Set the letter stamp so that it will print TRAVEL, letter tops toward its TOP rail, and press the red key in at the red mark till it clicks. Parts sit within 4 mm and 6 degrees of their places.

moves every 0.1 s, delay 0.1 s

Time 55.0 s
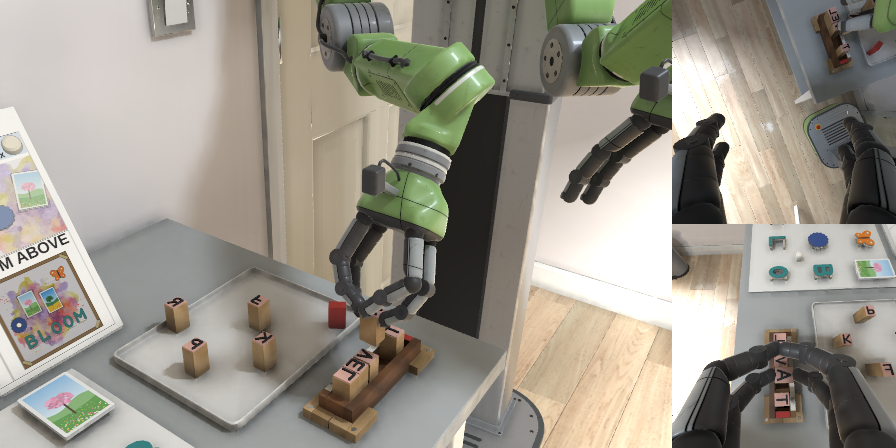C527 R507595386466582454419499559000t518491640i518502638m482516645r482484644e505544489 L575569389475596484447500585126t518574647i518426647m482426647r482574647e583547466

R500512501t500486505i500519508m500501501r500499501
R499506501t500498501i500503501m500489495r500511496
Rt500517493i500478488m500471485r500529485
Rt500530484i500462474m500458472r500542472
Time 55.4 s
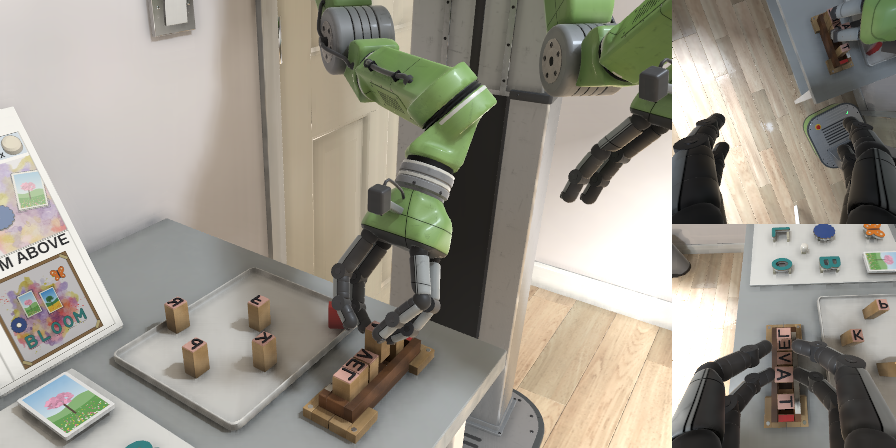C527 R508600386466582454419500559015t518483643i518513643m482516645r482483645e506545489 L574569389475596484447500585126t518574647i518426647m482426647r482574647e583547466

Rt500522488i500471480r500541473
Rt500512493i500484490m500464478r500536478
Rt500506497i500492496m500472485r500528485
Rt500499500i500500501m500480491r500520491
Rt500493503i500509505m500489496r500511496
Rt500487505i500518507m500499500r500501500
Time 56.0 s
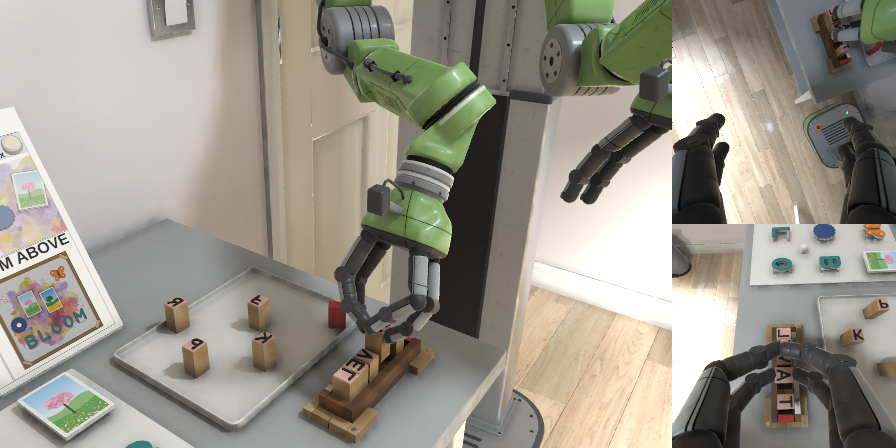C527 R508600386466582453419500559000t518491640i518503638m482515644r482484644e506545489 L575569389475596484447500585126t518574647i518426647m482426647r482574647e583547466

Rt500493503i500510504m500493498r500507498
Rt500511495i500485492m500475488r500525488
R499502501t500527485i500465477m500460474r500540474
R498505500500499500500t500524486i500468478m500459472r500541473
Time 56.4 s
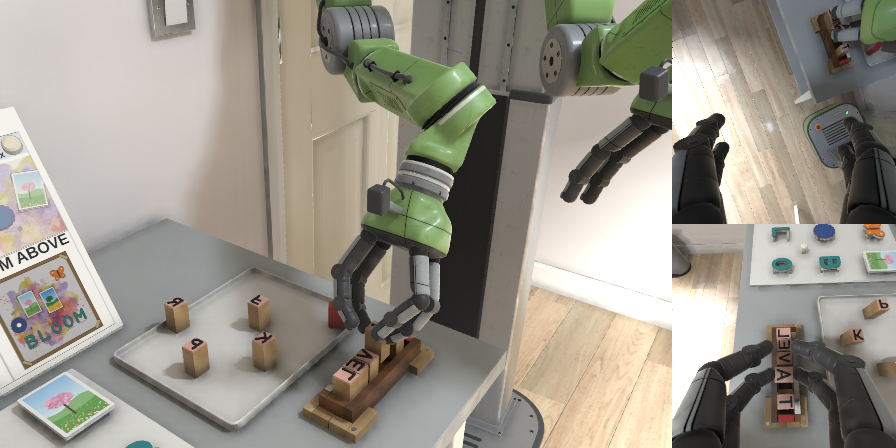C527 R508600386466582453419500559009t518485643i518511642m482516645r482483645e506545489 L575569389475596484447500585126t518574647i518426647m482426647r482574647e583547466

R498507500t500513493i500483490m500463477r500537478
R498507500t500507497i500491496m500471484r500529485
R499507501t500501500i500500501m500479491r500521491
R499508501t500494502i500508504m500488495r500512496
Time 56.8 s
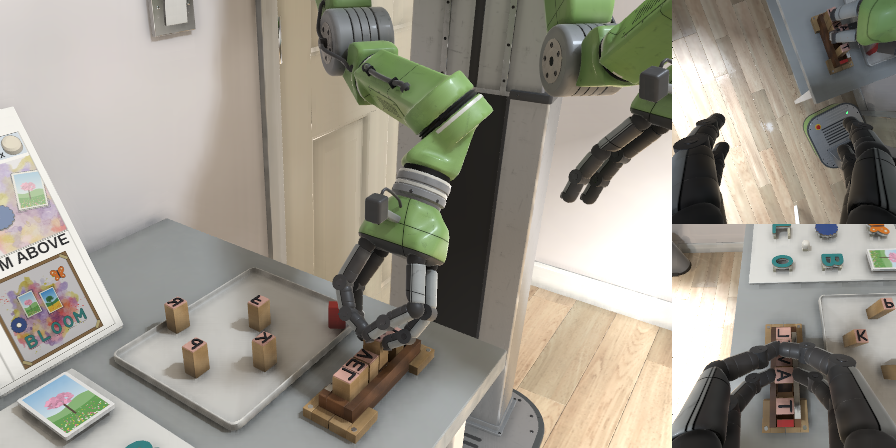C527 R507602386466582453419500558000t518492640i518502638m482515644r482484644e505545489 L575569389475596484447500585126t518574647i518426647m482426647r482574647e583547466

R499508500t500488504i500517507m500498500r500502500
R498507500t500487505i500518507m500501501r500499501
R499505500t500505498i500493497m500481492r500518492
R499503501t500523488i500469481m500464479r500535479
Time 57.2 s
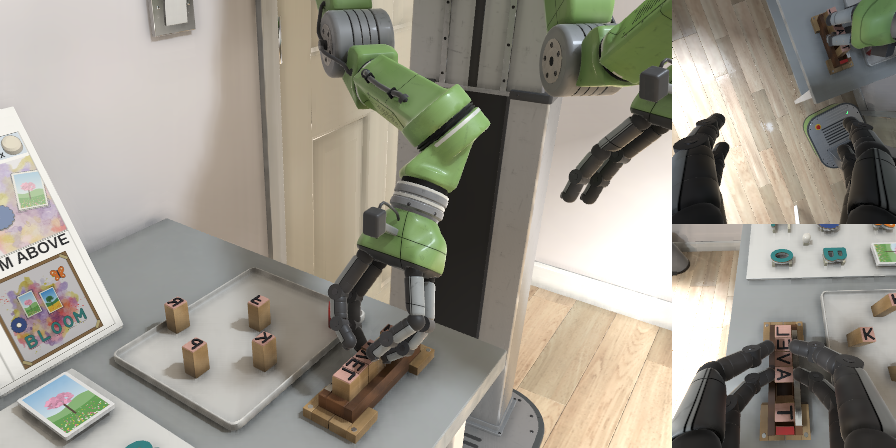C527 R507606385466582453419500558020t518480645i518516644m482517646r482482645e505546488 L575569389475596484447500585126t518574647i518426647m482426647r482574647e583547466

R499502501t500528484i500462475m500459472r500541473
Rt500517490i500477484
Rt500509495i500487493m500467481r500533482
Rt500503499i500496499m500475488r500525489
Rt500497502i500504503m500484494r500516494
Rt500490503i500513505m500493498r500507498
